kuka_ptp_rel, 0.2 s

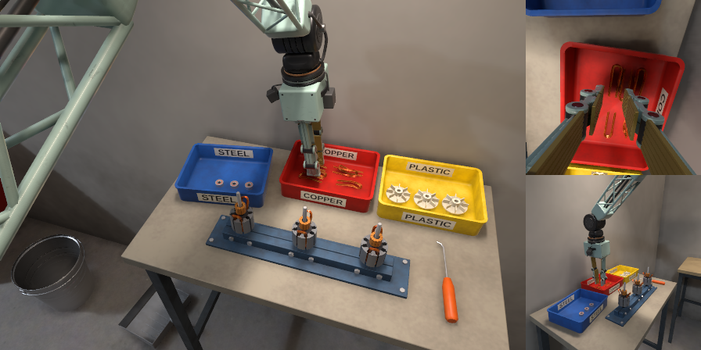R joints 23 59 72 -11 48 -89, 908 -415 67, -4 -13 -99, 96 -29 0, 33. Torso joints 210. Base. Camera 212 -343 701, 72 6 -69, 3 -100 -6

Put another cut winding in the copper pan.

PTP_REL {A1 0.01, A2 -0.74, A3 0.06, A4 0.11, A5 0.63, A6 -0.16}
